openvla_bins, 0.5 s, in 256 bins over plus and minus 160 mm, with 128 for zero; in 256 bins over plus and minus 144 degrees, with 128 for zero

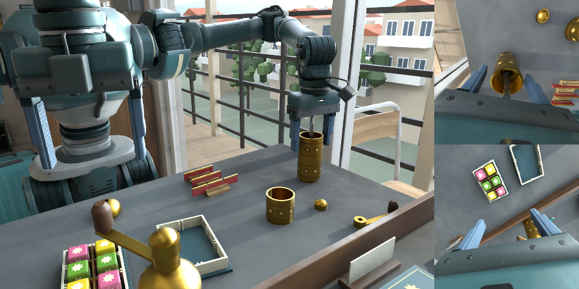R -143 9 388, 4 93 35, 99 -10 14, 92. L 220 -4 781, 3 93 37, -93 16 -32, 76. Base. Camera 382, -4 -93 -36

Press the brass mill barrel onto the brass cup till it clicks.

128 128 128 128 128 128 213 128 128 128 128 128 128 97 128 128 128
